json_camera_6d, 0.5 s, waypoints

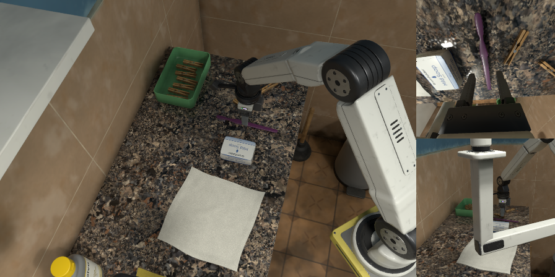R 112 -67 1034, 7 50 86, 29 -84 46, 38. Camera 1834, -7 -50 -86
{"arm": {"position": [0.112, -0.067, 1.034], "rotation": [-0.954, -0.220, 0.201, 0.291, -0.837, 0.463], "gripper": 0.038}}

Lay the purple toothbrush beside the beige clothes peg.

{"arm": {"position": [0.107, -0.096, 0.985], "rotation": [-0.953, -0.224, 0.202, 0.294, -0.836, 0.463], "gripper": 0.038}}
